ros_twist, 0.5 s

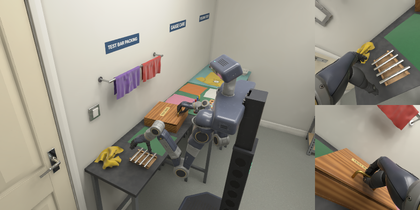R 454 -322 911, 56 7 -82, 82 10 57, 0, tips 15 39 124, 20 50 124, 4 50 123, -13 49 122, -29 53 110. L 430 259 943, 0 0 -100, -100 0 0, 96, tips 15 12 123, 21 -106 124, 4 -106 125, -13 -107 122, -28 -104 102. Base. Camera -173 1129 1831, 44 -76 -48, -86 -50 1

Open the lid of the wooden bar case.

right_twist: {linear: {x: 0.015, y: 0.003, z: 0.062}, angular: {x: -0.01, y: 0.14, z: 0.01}}
right_gripper: {position: 0.000}
right_thumb: {thumb_x: 0.000, thumb_y: 0.000, thumb_z: 0.000}
right_index: {index_x: 0.000, index_y: 0.000, index_z: 0.000}
right_middle: {middle_x: 0.000, middle_y: 0.000, middle_z: 0.000}
right_ring: {ring_x: 0.000, ring_y: 0.000, ring_z: 0.000}
right_little: {little_x: 0.000, little_y: 0.000, little_z: 0.000}
left_twist: {linear: {x: 0.000, y: -0.001, z: 0.000}, angular: {x: 0.00, y: 0.00, z: 0.00}}
left_gripper: {position: 0.096}
left_thumb: {thumb_x: 0.000, thumb_y: 0.000, thumb_z: 0.000}
left_index: {index_x: 0.000, index_y: 0.000, index_z: 0.000}
left_middle: {middle_x: 0.000, middle_y: 0.000, middle_z: 0.000}
left_ring: {ring_x: 0.000, ring_y: 0.000, ring_z: 0.000}
left_little: {little_x: 0.000, little_y: 0.000, little_z: 0.000}
cmd_vel: {linear: {x: 0.000, y: 0.000}, angular: {z: 0.000}}
